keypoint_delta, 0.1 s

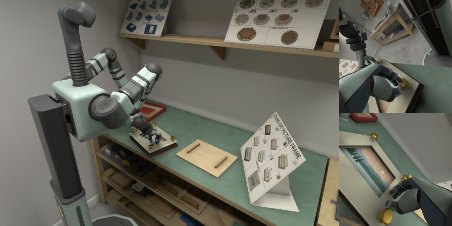R -90 690 1031, 0 100 0, 78 0 63, 14, tips 13 26 105, 20 53 105, 5 53 105, -8 34 55. L -232 682 1184, 1 100 2, -36 -1 93, 8, tips 13 -31 102, 19 -52 105, 5 -52 104, -9 -35 48. Base. Camera 1617, 0 43 90, 100 1 0

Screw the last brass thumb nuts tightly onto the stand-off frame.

R501500500496501497503501502t499499500i500500500m500500500r500500500 L500508499488500520507499471t500516502i501488501m500488501r500501505 B500500500
